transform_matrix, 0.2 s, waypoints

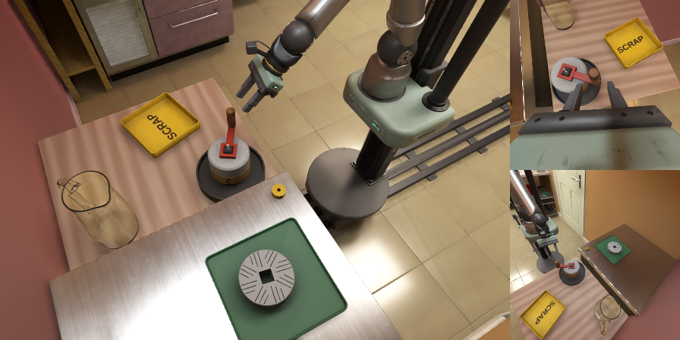R 561 -25 225, 62 -11 -77, -17 -98 0, 46. Base. Camera 858 595 944, -25 -48 -84, -88 48 0
matrix: 0.761 -0.174 0.625 0.561 -0.133 -0.985 -0.113 -0.025 0.635 0.003 -0.773 0.225; gripper: 0.046
base: 0.000 0.000 0.000

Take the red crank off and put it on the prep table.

matrix: 0.762 -0.175 0.623 0.576 -0.134 -0.985 -0.113 -0.027 0.633 0.003 -0.774 0.206
